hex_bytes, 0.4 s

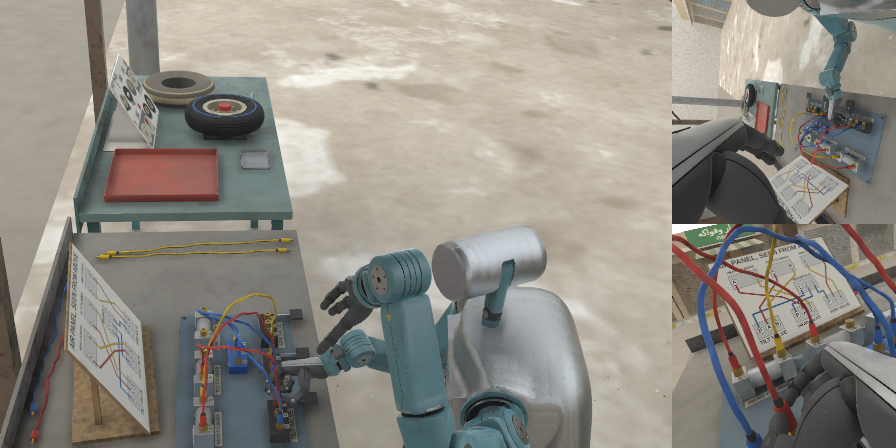R -53 1232 1347, -44 55 -71, -85 0 52, 2, tips 18 34 106, 19 57 107, 7 45 62. L 36 761 1014, -59 81 1, -11 -6 -99, 96, tips 15 12 123, 21 -106 124, 4 -106 125. Base. Camera 2153, 3 49 87, 100 -7 0

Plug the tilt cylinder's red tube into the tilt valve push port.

800800800800800800FEC800800800800800800800800800800800800800800800000800800800800800800800800800800800800
